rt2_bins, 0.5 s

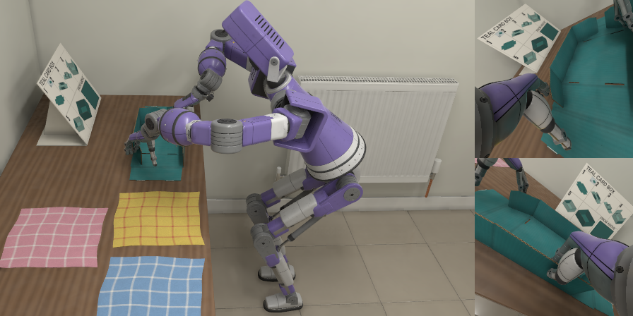R 462 -131 59, 1 0 -100, 100 -3 1, 0, tips 15 36 124, 21 47 124, 2 48 124, -13 49 122. L 606 102 56, 1 0 -100, -68 73 0, 96, tips 16 13 123, 21 -105 124, 4 -106 125, -12 -107 122. Base. Camera 471 1662 1051, -11 -84 -54, -99 9 6

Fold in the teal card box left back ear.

0 128 128 128 128 128 128 255 128 128 128 128 128 128 128 128 127 128 128 128 98 108 129 128 128 128 0 128 128 128 128 127 127 128 128 128 128 128 128 128 128 128
